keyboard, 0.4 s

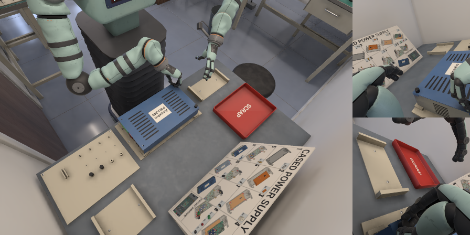R 46 655 530, 8 100 -1, 94 -8 -32, 8, tips 12 26 105, 17 47 106, 4 45 105. L 147 579 555, -45 86 -24, -16 18 97, 81, tips 13 31 88, 18 -110 90, 3 -111 91. Base. Camera 731, 7 88 48, 100 -8 0

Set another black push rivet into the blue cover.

R> d1 q1 z6 thumb -1 -6 1 index 0 7 1 middle -1 5 1
